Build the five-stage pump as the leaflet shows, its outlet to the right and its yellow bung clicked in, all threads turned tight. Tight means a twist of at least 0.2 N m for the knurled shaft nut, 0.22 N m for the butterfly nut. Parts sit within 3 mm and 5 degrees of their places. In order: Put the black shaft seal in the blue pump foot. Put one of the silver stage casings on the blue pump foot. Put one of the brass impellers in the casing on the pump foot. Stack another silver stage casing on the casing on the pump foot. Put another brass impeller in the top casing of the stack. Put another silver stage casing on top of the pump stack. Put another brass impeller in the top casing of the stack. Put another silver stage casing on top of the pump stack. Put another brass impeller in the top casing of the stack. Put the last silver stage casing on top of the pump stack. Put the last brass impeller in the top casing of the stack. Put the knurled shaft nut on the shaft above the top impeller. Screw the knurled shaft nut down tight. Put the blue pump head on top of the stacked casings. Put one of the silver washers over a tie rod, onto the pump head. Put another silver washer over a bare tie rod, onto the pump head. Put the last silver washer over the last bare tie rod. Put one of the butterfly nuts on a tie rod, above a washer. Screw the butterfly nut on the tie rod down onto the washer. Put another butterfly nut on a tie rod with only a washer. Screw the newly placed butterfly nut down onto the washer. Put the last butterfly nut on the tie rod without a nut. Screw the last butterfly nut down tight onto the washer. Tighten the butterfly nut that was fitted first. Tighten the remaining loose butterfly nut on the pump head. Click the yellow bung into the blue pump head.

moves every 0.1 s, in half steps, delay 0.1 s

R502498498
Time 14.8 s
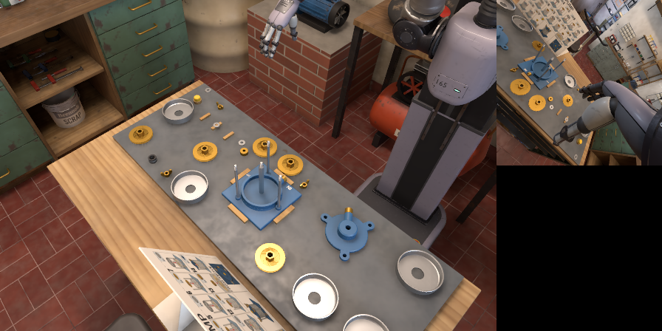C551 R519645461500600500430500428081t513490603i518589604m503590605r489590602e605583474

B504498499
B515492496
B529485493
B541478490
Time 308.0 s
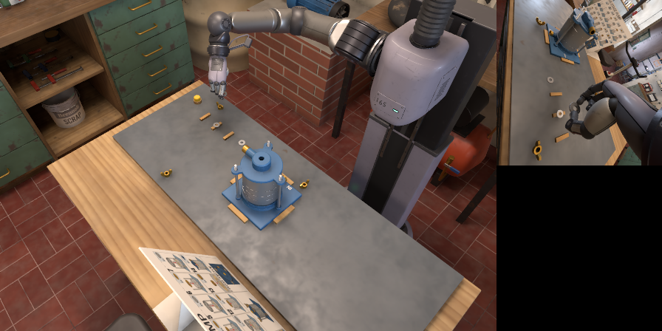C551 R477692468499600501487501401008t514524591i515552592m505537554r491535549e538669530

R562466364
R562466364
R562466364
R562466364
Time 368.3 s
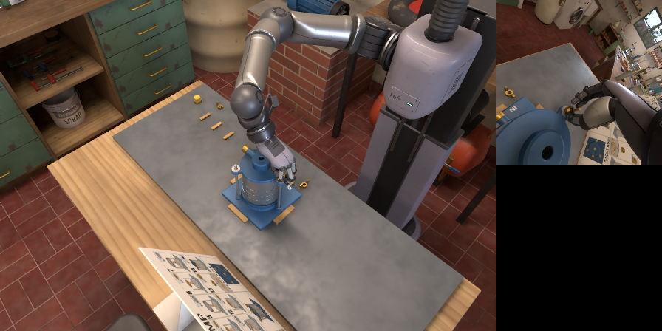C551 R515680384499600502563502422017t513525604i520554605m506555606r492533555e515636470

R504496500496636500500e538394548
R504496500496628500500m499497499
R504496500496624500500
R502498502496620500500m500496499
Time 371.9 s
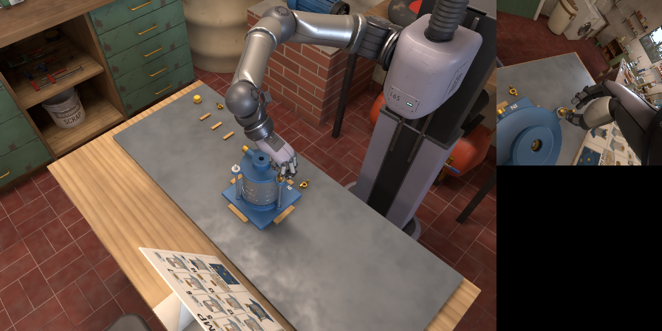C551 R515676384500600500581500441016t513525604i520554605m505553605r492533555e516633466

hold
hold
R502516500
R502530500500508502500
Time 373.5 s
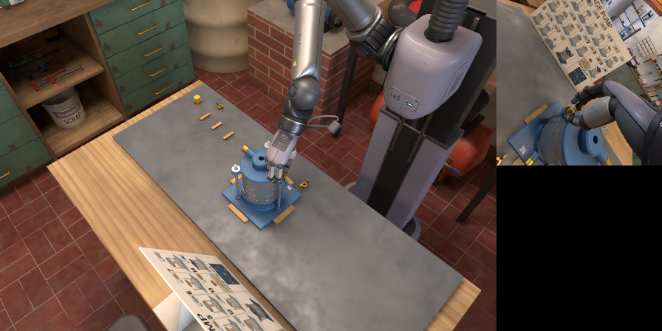C551 R515681384501600501433502426017t512525604i520554605m505554606r492533555e539598466

R498494502500652506500
R500496502500654504500e566522390
R502498502500654504500
R506500502500652502500
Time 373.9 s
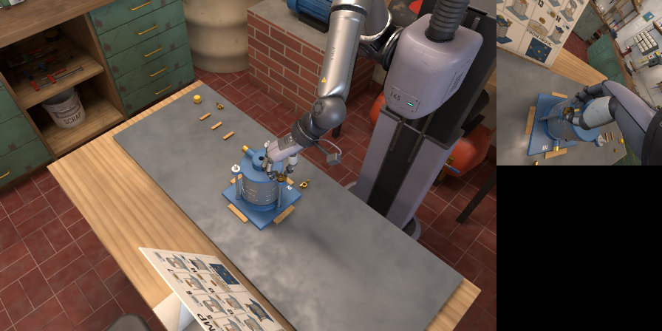C551 R514680384500600500400500510016t512525604i520554605m506553605r492533555e558596443

R508498500500646502500e508568410
R508484500500608502500
R508470500502558502500
R506468500502486500500m499497499
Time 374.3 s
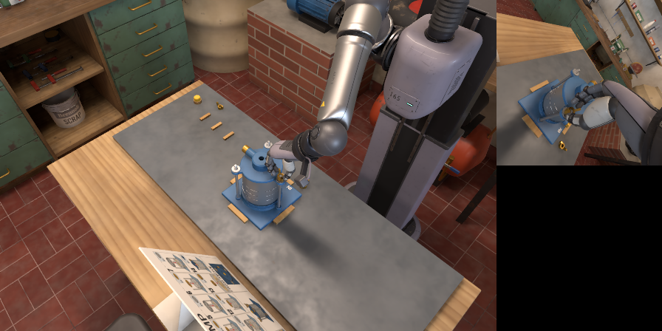C551 R514679384500600500425500566016t512525604i520554605m506554605r492533555e559603433

R504478502502424500500e506454552
R504488502500378500500e498438580
R502496502500356498500m500501500e482440600
R504498502500350498500m500502501
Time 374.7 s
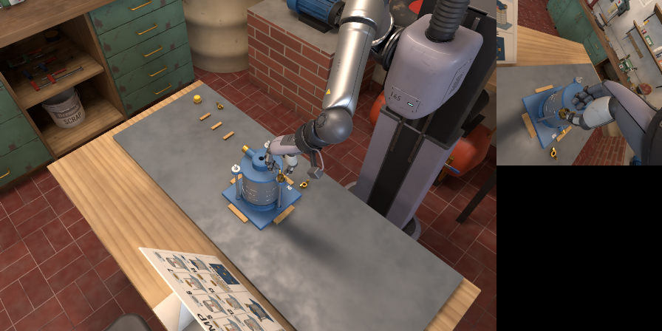C551 R514676384500600501406499534015t513525604i520554605m505551604r492533555e560599438

R506498500500348498500e446468614
R506498500500348498500
R506498500500348498500
R506500500498354500500
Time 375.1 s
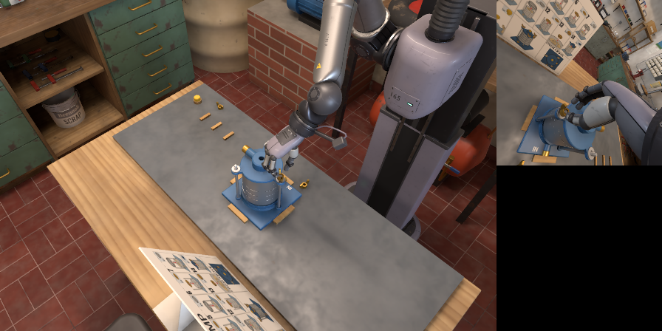C551 R515676384501600502411501454015t513525604i520554605m505553605r492533555e553593455

R504500498498362500500
R500498498498370500500
R496498500498372500500
R494498502498372498500
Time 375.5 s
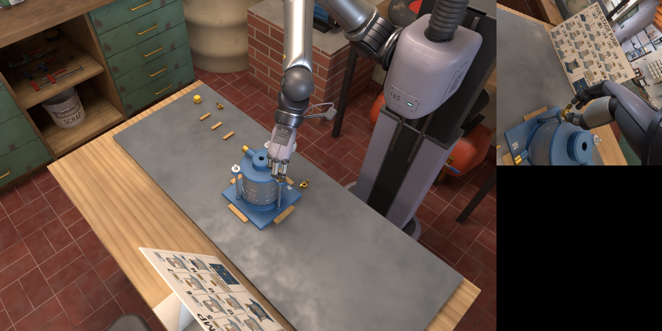C551 R516676384500600502467502406015t513525604i520554605m505553605r492533555e533603473

R494498504498366498500
R498498502498358498500
R500498500498350498500
R502498500496356496500
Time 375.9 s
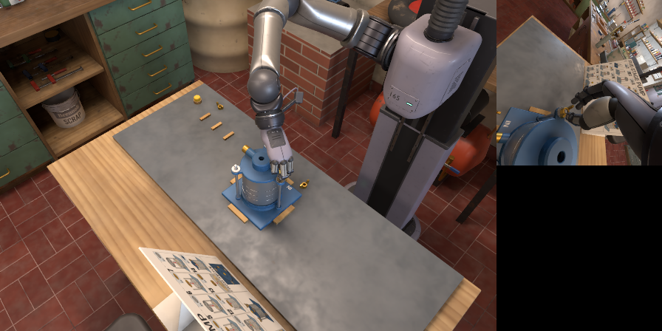C551 R514676384499600502547503412015t513525604i520554605m505553605r492533555e517627474

R504498498496396496500
R506498500496440496500
R506498500
R504498502500492500500
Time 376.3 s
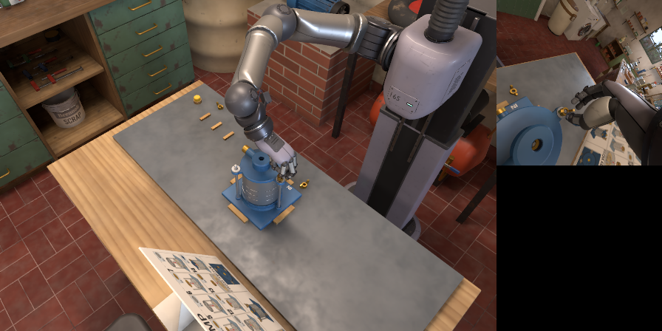C551 R515676384500600500581500441015t513525604i520554605m505553605r492533555e517632466

hold
hold
R502516498e496512500
R502530500500508502500e494514510
R502530500500546502500e492504540
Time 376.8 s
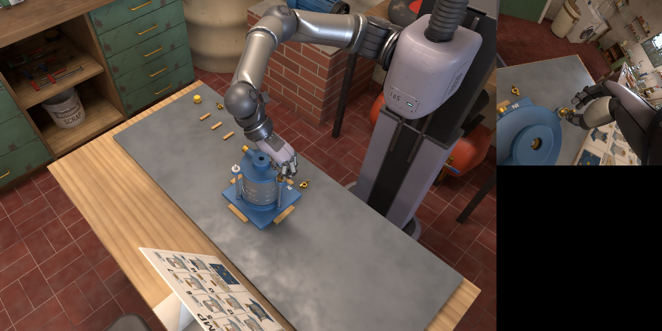C551 R515676384500600500582500442015t513525604i520554605m505553605r492533555e517632465

R502518500500590502500e498476570
R502508500500624502500e508452584
R502500502498640500500m500499499
R504498500496640500500m500498499
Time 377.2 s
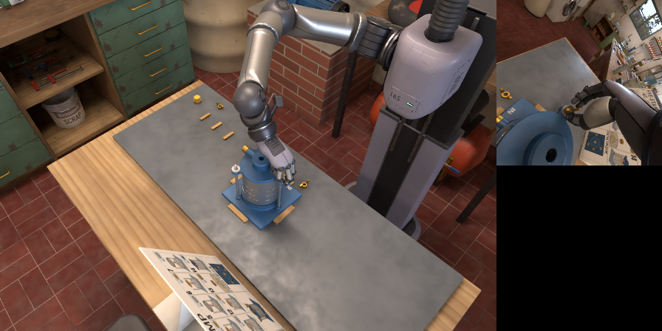C551 R515681384499600502556502417016t513525604i520554605m505555606r492533555e516630473

R506498498496636500500
R506498500496630500500m500497499e610340456
R504498502496628500500m500497499
R500496504498630502500m500497499
